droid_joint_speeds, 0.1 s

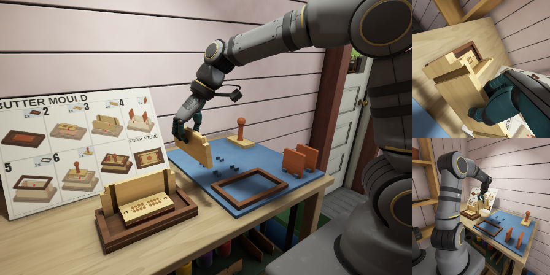R joints -35 10 -21 96 32 58 -94, 468 176 168, 26 -17 -95, 1 98 -17, 10, tips 13 26 104, 18 49 105, 4 49 106. Torso joints 587. Base. Camera -24 450 382, 78 -52 -35, -56 -83 0

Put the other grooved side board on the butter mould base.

[0.00, 0.05, 0.15, -0.09, 0.02, 0.26, -0.51, 1.00, 0.000, 0.000, 0.000, 0.000, 0.000, 0.000, 0.000, 0.000, 0.000, 0.000, 0.000, 0.000, 0.00]
